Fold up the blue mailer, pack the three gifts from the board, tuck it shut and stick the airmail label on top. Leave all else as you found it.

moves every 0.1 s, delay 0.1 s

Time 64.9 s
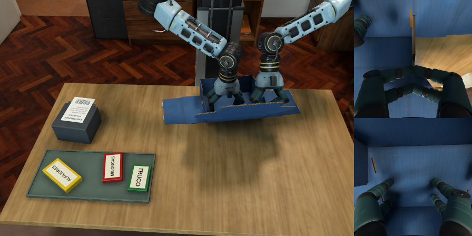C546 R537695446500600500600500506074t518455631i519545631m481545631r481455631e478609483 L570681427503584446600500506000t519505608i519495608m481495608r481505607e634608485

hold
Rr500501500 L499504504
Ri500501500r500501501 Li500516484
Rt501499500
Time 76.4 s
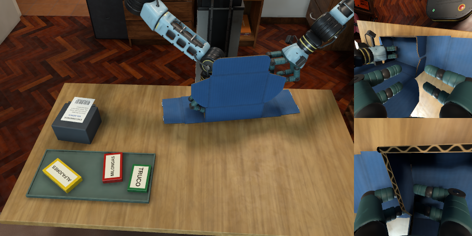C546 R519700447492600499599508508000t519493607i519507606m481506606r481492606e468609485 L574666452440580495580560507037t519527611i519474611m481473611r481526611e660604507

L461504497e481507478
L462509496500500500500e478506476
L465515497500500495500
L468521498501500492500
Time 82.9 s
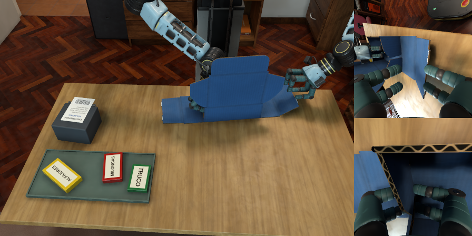C546 R519700448492600499599508508000t519493607i519506606m481506606r481492607e467609485 L594686454428570495569572506036t519526611i519474611m481473611r481527611e664611517

L486477499
L486478499
L489485499r500497497
L493491499t500502501i500501500m500501500r500498499
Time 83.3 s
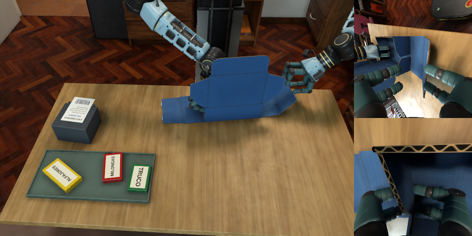C546 R519700448492600499599508508000t519493607i519507606m481506606r481492607e467609485 L591678454428569495569573505036t519526612i519474611m481473611r481528612e665608517

Lt500499499i500504498m500504498r500495498
L498499500t500496498i500507497m500507497r500493497
Lm500507497r500492497
Lt500497498i500504498r500494497
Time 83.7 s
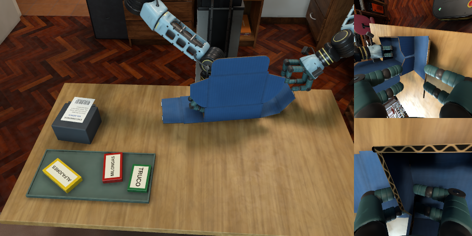C546 R519700448492600499599508508000t519493607i519507606m481506606r481492607e467609485 L589676454427568494568573505032t519525611i519476610m481476610r481526611e665607517

Lt500497498i500504499m500504499r500495497
hold
Li500502500m500501500r500498498
Lr500499499
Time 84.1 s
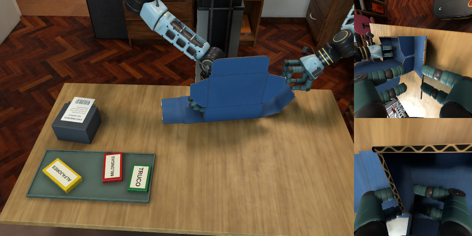C546 R519700448492600499599508508000t519493607i519506606m481506606r481492607e467609485 L589676454427568494568573505023t519521608i519482608m481482608r481522609e665607517

Li500500501r500499500
Lt500500501i500499501m500499501
L492499498r500499500
L484497496500501499500t500506502i500491502m500491503r500506502
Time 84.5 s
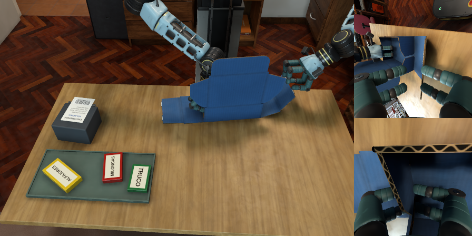C546 R519700448492600499599508508000t519493607i519506606m481506606r481492607e467609485 L589676454427568494568573505022t519520608i519482608m481482608r481521609e665607517

L475491495500501497500t500508503r500507503
L469483495501501496500t500509503i500493502m500493502r500507503
L465478495501501495500
L462478496500500494500t500504502
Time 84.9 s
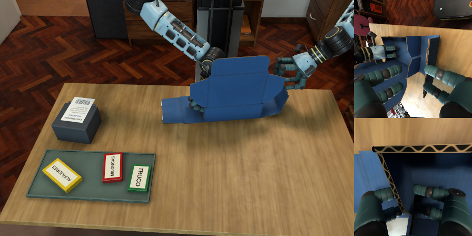C546 R519700448492600499599508508000t519493607i519506606m481506606r481492607e468609485 L581672453430571495571571505036t519527611i519474610m481474611r481528612e663608514

L460482496500500494500t500503501e486493475
L458488497500500494500t500500499
L457495497500500495500t500499499r500501499
L457502497
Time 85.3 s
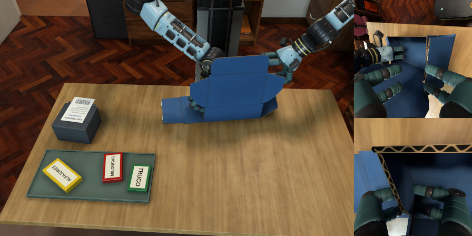C546 R519700448492600499599508508000t519493607i519506606m481506606r481492607e468609485 L567667451435576496576565505037t519527611i519474611m481474611r481528612e658606505

L460511497500500496500r500501499
L463519497501500493500
L469525498501500489500e467502471
L475528499501500487500e466500473
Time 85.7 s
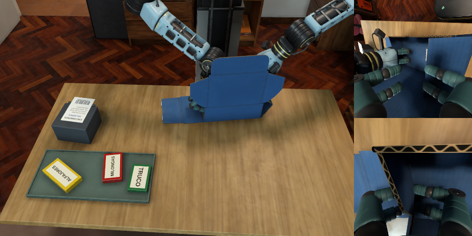C546 R519700448492600499599508508000t519493607i519506606m481506606r481492607e468609485 L554671451440580496580560506036t519527611i519474611m481474611r481526611e649607495

L484522499500500489500
Lr500501500
L504493500499500502500
L514477502499500508500r500500501
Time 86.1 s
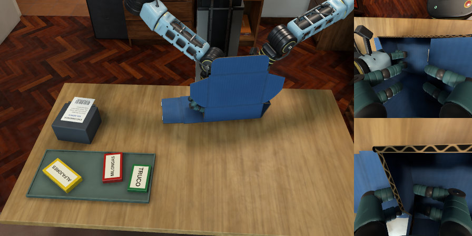C546 R519700448492600499599508508000t519493607i519506606m481506606r481492607e468609485 L549678450450586497586550505036t519527611i519474611m481474611r481526611e639607488

L526467503499500512500r500500501
L534465503499500513500r500500501
L544474503499500511500r500501500
L551486504
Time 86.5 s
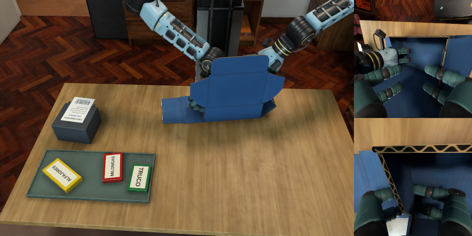C546 R519700448492600499599508508000t519493607i519506606m481506606r481492607e468609485 L558667451439579496579561505037t519527611i519474611m481474611r481526611e650605496

L555495505r500500499
L557500505
L557504505
L556508505e517493529
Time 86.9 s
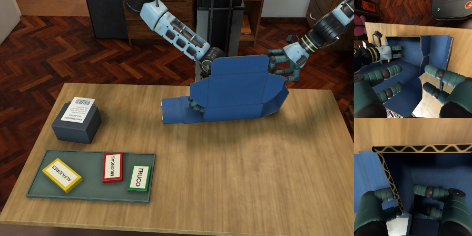C546 R519700448492600499599508508000t519493607i519506606m481506606r481492607e468609485 L577665452436577495576564505037t519527611i519474611m481474611r481526611e661604509

L552512505
L545513504
L531511503
L516506502
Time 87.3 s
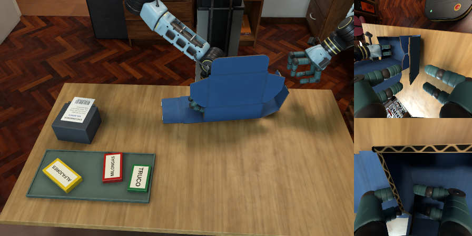C546 R519700448492600499599508508000t519493607i519506606m481506606r481492607e467609485 L595669453436576495576565505037t519527611i519474611m481474611r481526611e666602518

hold
hold
hold
L496513501
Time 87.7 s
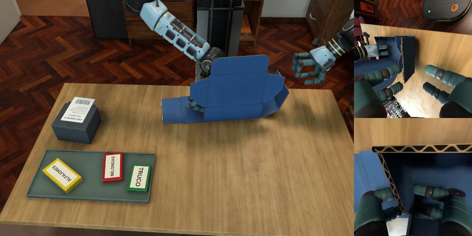C546 R519700448492600499599508508000t519493607i519506606m481506606r481492607e467609485 L598670454436576496576564505037t519527611i519474611m481474611r481526611e667602520

L494525501
L490535501500499500500
L487535501t500501501i500499501m500499501r500501501
L479523500500499502500
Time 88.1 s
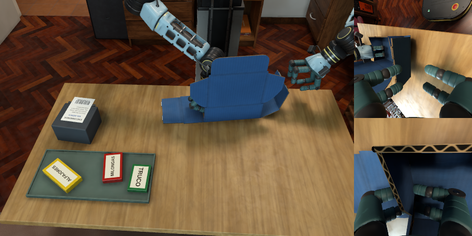C546 R519700448492600499599508508000t519493607i519506606m481506606r481492607e467609485 L596678454436576495576565505037t519527611i519474611m481474611r481526611e666605518

L472508498500500504500
L467494497499500506500r500501501
L464487497499500506500t500502501i500498502m500498502r500502502e493502488
L462487497499500505500m500497502e492500486
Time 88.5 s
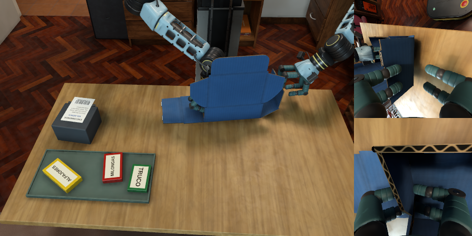C546 R519700448492600499599508508000t519493607i519506606m481506606r481492607e467609485 L586681453432573495573568505039t519528612i519473612m481473612r481527612e663609514

L460489497t499505504i500494505m500493506r500506505
L460495497t499505504m500492506
L461500497t500506504i500492506m500488508r500508506
L465505497t500506504m500489506
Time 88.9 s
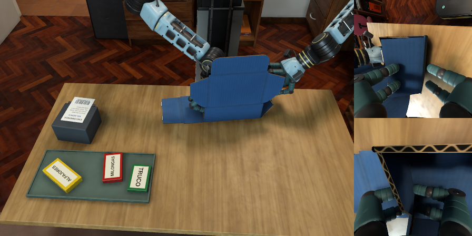C546 R519700448492600499599508508000t519493607i519506606m481506606r481492607e468609485 L572678452429571495570571505049t518533616i519468616m481467617r481533616e659609508

L472508498t500506505i500494506m500489507r500506506
L481508499500499498500t500505506m500492506r500504505
L488508499501500495500t500503505m500495505r500503505
L492507500501500490500t501502504i500499502m500498503
